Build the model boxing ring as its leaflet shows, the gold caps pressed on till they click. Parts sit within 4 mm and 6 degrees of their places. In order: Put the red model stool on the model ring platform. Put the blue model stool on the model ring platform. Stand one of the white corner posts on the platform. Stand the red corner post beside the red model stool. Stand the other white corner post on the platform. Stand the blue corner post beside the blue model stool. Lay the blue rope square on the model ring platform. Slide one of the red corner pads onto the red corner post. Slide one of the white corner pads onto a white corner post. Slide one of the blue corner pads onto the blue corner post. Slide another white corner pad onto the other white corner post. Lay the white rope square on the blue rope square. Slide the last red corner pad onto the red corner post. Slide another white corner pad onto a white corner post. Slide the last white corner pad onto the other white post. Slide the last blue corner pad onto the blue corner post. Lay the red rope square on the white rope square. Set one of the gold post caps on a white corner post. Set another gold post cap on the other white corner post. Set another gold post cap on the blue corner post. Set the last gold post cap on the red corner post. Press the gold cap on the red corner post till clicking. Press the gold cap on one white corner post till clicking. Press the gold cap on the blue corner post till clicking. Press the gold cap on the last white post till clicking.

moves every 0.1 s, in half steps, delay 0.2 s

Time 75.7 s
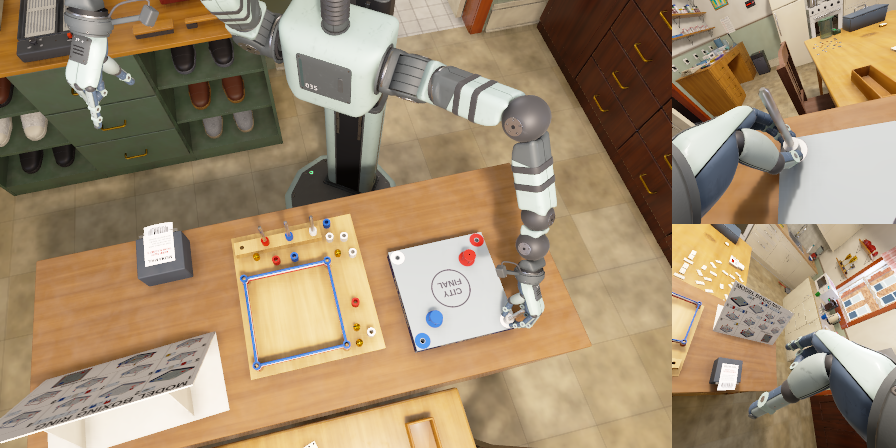C566 R401653376500600500462500407061t513489603i513589604m505536563r492534555e432645445 L601773307461587470441501581016t513476604i520448606m506447605r492464547e589683389

Lt500503500i500498500m500497500
L498496502t500506500i500492499m500493500r500501502
L498492502t500508500i500490499m500491500r500501504
L498482502t499505500i500493499m500494500r500501504
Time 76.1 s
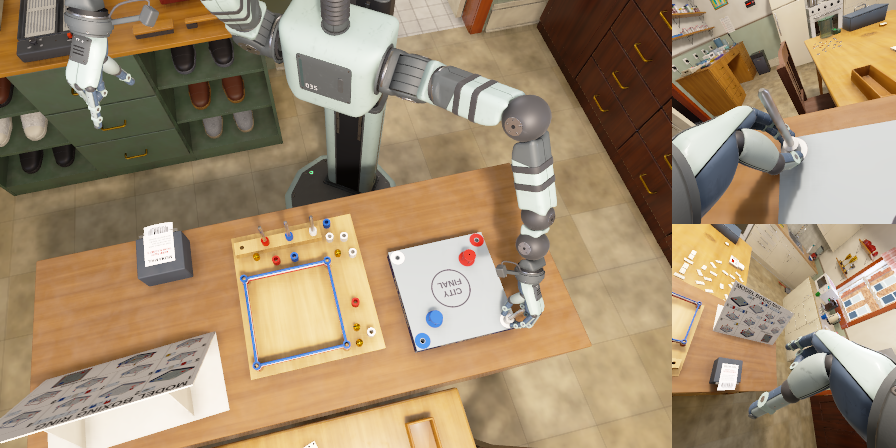C566 R401653376500600500462500407061t513489603i513589604m505536563r492534555e432645445 L601773307461587471441501581021t513478604i519445606m506445605r492464547e589682389

L498468502r500501505
L498442500r500501504
L498416502r500501504
L496398503i501500501
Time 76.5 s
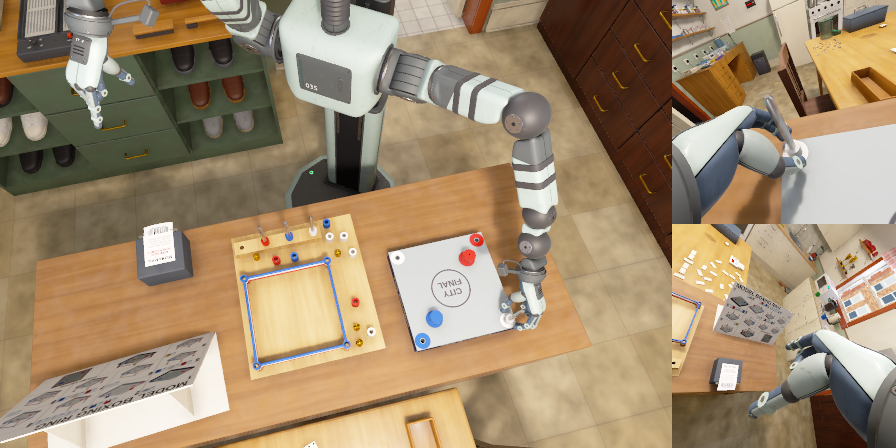C566 R401653376500600500462500407061t513489603i513589604m505536563r492534555e432645445 L601770307461587470441501581034t513484604i519437605m506438605r492465551e589680390

L495394505
L485406507500502500500e463446517
L472424511500506500500i500501500e452450507
L450450518500510500500e450458503
